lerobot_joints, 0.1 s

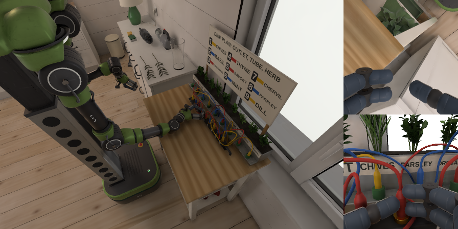R joints -5 -5 77 115 -30 -33, 625 -154 813, 99 -13 -2, -13 -99 8, 3, tips 0 -10 125, 12 10 130, -12 11 130. L joints -6 -40 143 -18 -103 -45, 269 211 841, 44 -21 -87, -52 73 -44, 18, tips 0 18 129, 12 -17 130, -12 -17 130. Torso joints 599. Base. Camera 244 -739 1608, 18 62 -77, 92 -38 -9
{"right_j1.pos": -4.9, "right_j2.pos": -5.4, "right_j3.pos": 77.4, "right_j4.pos": 114.9, "right_j5.pos": -30.4, "right_j6.pos": -33.0, "right_grip.pos": 2, "right_thumb_x.pos": 0.0, "right_thumb_y.pos": -9.7, "right_thumb_z.pos": 125.4, "right_index_x.pos": 11.5, "right_index_y.pos": 10.3, "right_index_z.pos": 130.2, "right_middle_x.pos": -11.5, "right_middle_y.pos": 10.8, "right_middle_z.pos": 130.3, "left_j1.pos": -6.3, "left_j2.pos": -40.5, "left_j3.pos": 142.7, "left_j4.pos": -18.4, "left_j5.pos": -103.2, "left_j6.pos": -44.7, "left_grip.pos": 15, "left_thumb_x.pos": 0.0, "left_thumb_y.pos": 18.4, "left_thumb_z.pos": 129.1, "left_index_x.pos": 11.5, "left_index_y.pos": -17.3, "left_index_z.pos": 130.5, "left_middle_x.pos": -11.5, "left_middle_y.pos": -16.7, "left_middle_z.pos": 130.2, "t1.pos": 599.4, "forward.pos": 0.0, "left.pos": 0.0, "turn_left.pos": 0.0}

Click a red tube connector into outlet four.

{"right_j1.pos": -4.9, "right_j2.pos": -5.5, "right_j3.pos": 77.3, "right_j4.pos": 115.2, "right_j5.pos": -30.4, "right_j6.pos": -33.3, "right_grip.pos": 4, "right_thumb_x.pos": 0.0, "right_thumb_y.pos": -13.7, "right_thumb_z.pos": 127.9, "right_index_x.pos": 11.5, "right_index_y.pos": 13.3, "right_index_z.pos": 129.3, "right_middle_x.pos": -11.5, "right_middle_y.pos": 12.8, "right_middle_z.pos": 129.4, "left_j1.pos": -6.3, "left_j2.pos": -40.4, "left_j3.pos": 142.7, "left_j4.pos": -18.4, "left_j5.pos": -103.3, "left_j6.pos": -44.7, "left_grip.pos": 15, "left_thumb_x.pos": 0.0, "left_thumb_y.pos": 18.5, "left_thumb_z.pos": 129.1, "left_index_x.pos": 11.5, "left_index_y.pos": -17.4, "left_index_z.pos": 130.4, "left_middle_x.pos": -11.5, "left_middle_y.pos": -16.9, "left_middle_z.pos": 130.1, "t1.pos": 599.3, "forward.pos": 0.0, "left.pos": -0.2, "turn_left.pos": 0.0}
